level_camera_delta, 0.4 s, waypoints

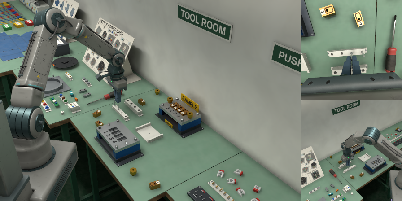R -162 869 1385, 0 100 0, -55 -1 84, 3. Base. Camera 943, 0 53 85, 100 0 0

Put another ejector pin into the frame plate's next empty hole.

R512435372500500500497 B500500500
